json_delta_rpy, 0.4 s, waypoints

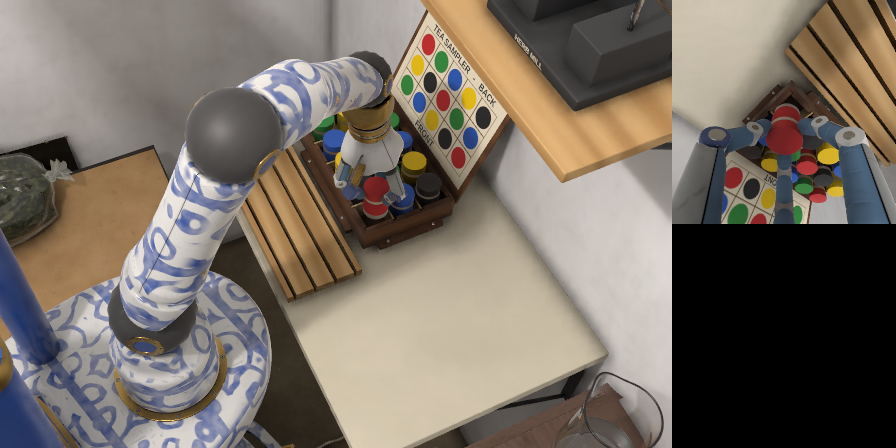R 478 4 977, 11 -5 -99, 5 100 -4, 34, tips 0 -24 145, 22 13 146, -21 13 146. Base. Camera -131 -556 2054, 39 42 -82, 74 -67 1

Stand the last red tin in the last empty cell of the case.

{"arm": {"position": {"x": 2.3, "y": 6.7, "z": -5.5}, "rotation": {"roll": 0.3, "pitch": 0.1, "yaw": 0.4}, "grip": 0.14, "thumb": {"thumb_x": 0.0, "thumb_y": 19.4, "thumb_z": -8.5}, "index": {"index_x": -24.4, "index_y": -14.2, "index_z": -13.7}, "middle": {"middle_x": 24.2, "middle_y": -14.1, "middle_z": -13.6}}, "base": {"forward": 0.1, "left": 0.1, "turn_left": 0.0}}
